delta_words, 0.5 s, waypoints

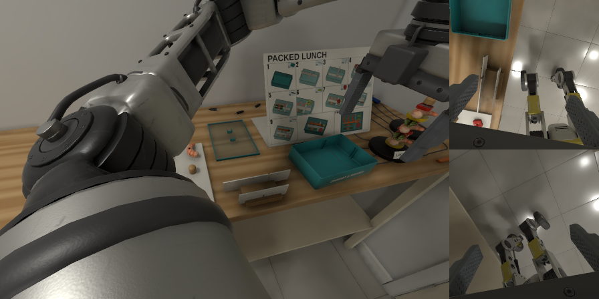R 392 153 -175, 0 100 0, 1 0 -100, 110. L 236 163 229, 0 100 0, 23 0 -97, 110. Base. Head 59 43. Camera 421, 0 68 74, 100 0 0

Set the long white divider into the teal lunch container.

R right 0 L left 45 down 23 away 16 tipaway 0 close 40 B500500500 E500500
